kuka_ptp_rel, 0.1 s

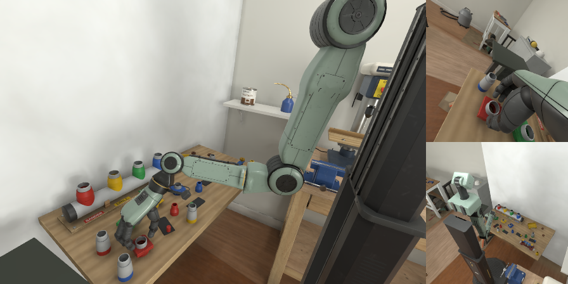R joints -17 0 93 29 -69 -52, 479 229 57, 0 0 -100, 43 90 0, 46, tips 20 24 149, 31 89 150, 8 89 150, -14 48 80. Torso joints 799. Base. Camera 120 588 610, 35 -85 -38, -90 -41 10

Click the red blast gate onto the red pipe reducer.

PTP_REL {A1 0.00, A2 0.00, A3 -0.22, A4 0.04, A5 0.19, A6 -0.12}
GRIP(46.9)
